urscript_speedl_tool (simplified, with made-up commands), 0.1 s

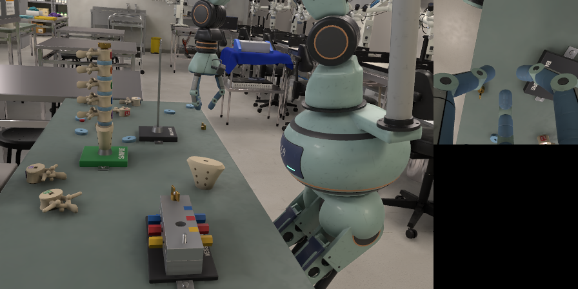R -20 269 1209, 0 100 -1, -100 0 1, 30, tips 0 -23 147, 20 12 146, -20 11 147. Base. Camera 378, 2 31 95, 100 -8 0

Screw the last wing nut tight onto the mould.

speedl(in_tool([-0.227, -0.025, 0.017, 0.01, 0.01, -0.63]), a=5)
rq_move(200)
set_thumb([0.000, 0.000, 0.000])
set_index([0.000, 0.000, 0.000])
set_middle([0.000, 0.000, 0.000])
set_base([0.000, 0.000, 0.00])
